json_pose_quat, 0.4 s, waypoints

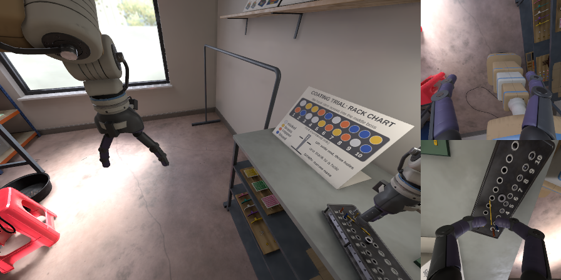R 309 -442 896, 1 3 -100, -29 96 2, 13, tips 0 -15 130, 0 15 130. L 400 177 1058, 0 0 -100, 0 -100 0, 126, tips 0 75 146, 0 -74 147. Base. Head -2 36. Camera 113 -5 1334, 81 -3 -59, -3 -100 0
{"right": {"position": [0.309, -0.442, 0.896], "rotation": [0.008, -0.149, 0.989, 0.012], "gripper": 0.013, "thumb": [0.000, -0.015, 0.130], "index": [0.000, 0.015, 0.130]}, "left": {"position": [0.400, 0.177, 1.058], "rotation": [0.001, -1.000, 0.000, 0.001], "gripper": 0.126, "thumb": [0.000, 0.075, 0.146], "index": [0.000, -0.074, 0.147]}, "base": [0.000, 0.000, 0.000], "head": [-0.032, 0.631]}

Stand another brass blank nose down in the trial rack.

{"right": {"position": [0.307, -0.442, 0.891], "rotation": [0.003, -0.191, 0.982, -0.002], "index": [0.000, 0.016, 0.131]}, "left": {"rotation": [0.001, -1.000, 0.000, 0.000]}}
